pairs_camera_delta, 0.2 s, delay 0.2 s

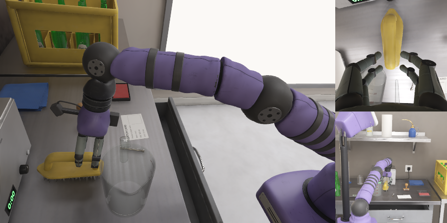R -199 108 556, -29 81 50, -16 -56 82, 41, tips 18 -29 146, 18 28 147, -18 28 147, -18 -28 147. Camera 1442, 14 -77 -63

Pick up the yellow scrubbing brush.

position x=-1 y=+2 z=+1 rotation rx=+0.0 ry=-0.1 rz=+0.1 grip=+1 thumb thumb_x=+0 thumb_y=+0 thumb_z=+0 index index_x=+0 index_y=+0 index_z=+0 middle middle_x=+0 middle_y=+0 middle_z=+0 ring ring_x=+0 ring_y=+0 ring_z=+0
